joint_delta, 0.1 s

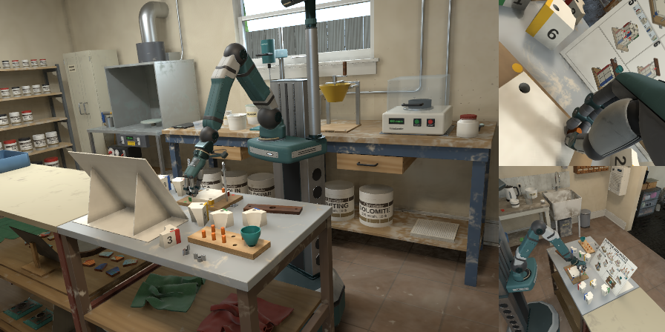R joints -10 27 128 -12 -13, 538 95 869, 5 -13 -99, 93 36 0, 4, tips 15 35 124, 24 53 125, 6 56 126. Torso joints 612. Base. Camera 1182 1421 1346, -55 -79 -26, -81 59 -8

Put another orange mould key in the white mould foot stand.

R500500500500500505t500497500i500503500m500503500
